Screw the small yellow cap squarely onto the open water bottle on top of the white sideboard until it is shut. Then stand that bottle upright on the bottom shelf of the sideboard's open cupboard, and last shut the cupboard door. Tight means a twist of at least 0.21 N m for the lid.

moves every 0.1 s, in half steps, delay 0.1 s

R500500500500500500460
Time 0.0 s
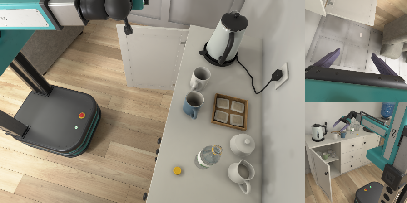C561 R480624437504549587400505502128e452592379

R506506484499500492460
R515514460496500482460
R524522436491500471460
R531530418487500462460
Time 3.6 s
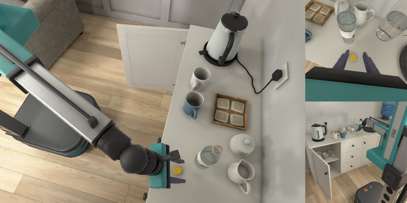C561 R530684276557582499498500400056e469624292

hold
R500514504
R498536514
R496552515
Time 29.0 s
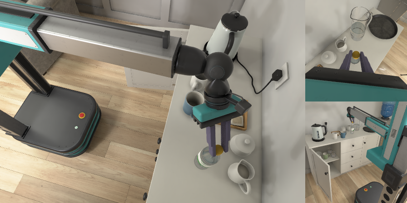C561 R553649286518582445405500468040e517594332

R502494499502480499500
R504490498500464500500
R504486500500448500500
R504482500500438500500
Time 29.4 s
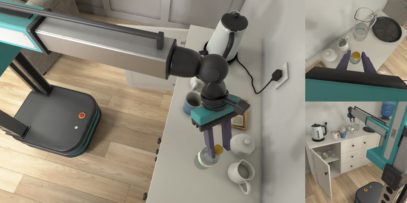C561 R554648286526582449411500455043e512593330

R502482499500436500500
R503484501500442500500
R503490501500454500500
R503494501500472500500
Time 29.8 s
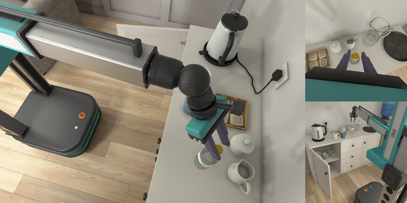C561 R554644286545582465439500421043e500589321

R501498502500488500500
hold
R500500500
hold
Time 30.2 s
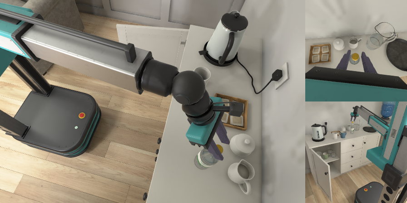C561 R555644286550582471449500414043e497589317

R500500500500500500475
hold
hold
hold
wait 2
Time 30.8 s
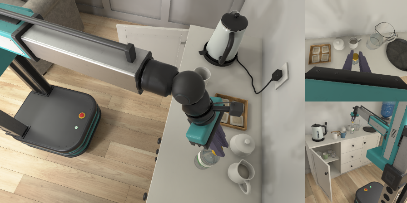C561 R555643286550582471450500414018e497589317

R500504500
R500510500
R500514500
R500514500500502500500
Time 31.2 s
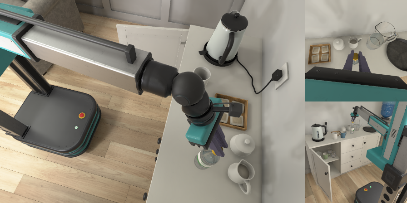C561 R555644286550582471450500414018e498590317

R502520499501508502500
R502528499501514502500
R501534497501524502500
R501538497502534504500
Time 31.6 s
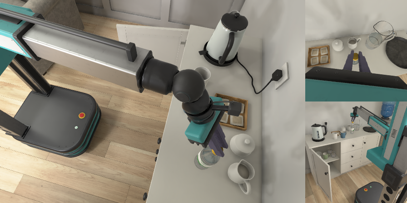C561 R555645286549581467444500417018e498591319

R501542497504544505500
R500544496504550505500
R500544496504552505500
R499546498506552504500
